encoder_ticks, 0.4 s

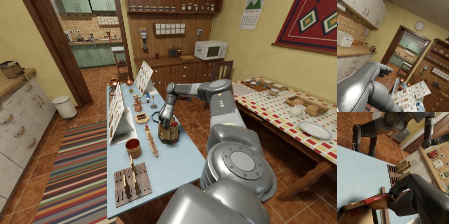R joints 90 73 -113 59 139 -91 -136, 370 -514 165, 13 11 -99, -36 93 6, 3, tips 15 39 125, 23 57 125, 6 57 125, -10 43 56, -22 41 51. L joints 50 12 -16 118 42 -70 74, 498 12 527, 22 -93 -28, -96 -14 -26, 96, tips 15 12 123, 21 -106 124, 4 -106 125, -13 -107 122, -28 -104 102. Torso joints 382. Base. Head -55 37. Camera 43 -74 688, 46 -65 -60, -81 -58 0
3067,2876,765,2723,3626,1018,504,3,15,39,125,23,57,125,6,57,125,-10,43,56,-22,41,51,2616,2189,1864,3395,2523,1246,2892,96,15,12,123,21,-106,124,4,-106,125,-13,-107,122,-28,-104,102,382,0,0,2048,1428,2469

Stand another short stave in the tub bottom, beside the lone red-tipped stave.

3041,2862,769,2694,3633,1023,474,0,16,52,120,22,50,123,6,50,122,-10,43,56,-21,41,51,2616,2190,1864,3395,2523,1246,2892,96,15,12,123,21,-106,124,4,-106,125,-13,-107,122,-28,-104,102,382,0,0,2048,1427,2470
